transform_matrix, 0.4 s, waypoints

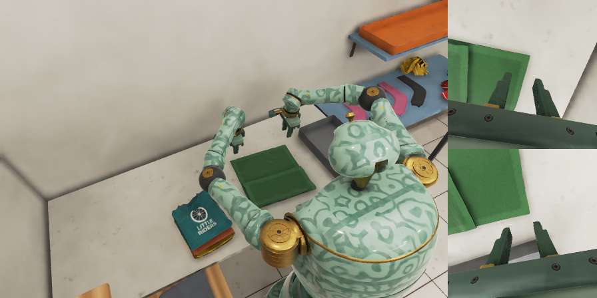R 598 -147 932, 7 -1 -100, 99 -10 7, 36. L 624 118 935, 11 -2 -99, 99 -10 11, 36. Base. Camera -164 470 1914, 62 -24 -75, -42 -90 -6
right matrix: 0.103 0.992 0.069 0.598 0.995 -0.103 -0.006 -0.147 0.001 0.070 -0.998 0.932; gripper: 0.036
left matrix: 0.100 0.989 0.106 0.624 0.995 -0.099 -0.015 0.118 -0.005 0.107 -0.994 0.935; gripper: 0.036
base: 0.000 0.000 0.000

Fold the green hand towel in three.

right matrix: 0.103 0.993 0.063 0.599 0.995 -0.103 -0.005 -0.147 0.001 0.063 -0.998 0.861
left matrix: 0.100 0.989 0.105 0.625 0.995 -0.099 -0.015 0.117 -0.004 0.106 -0.994 0.863
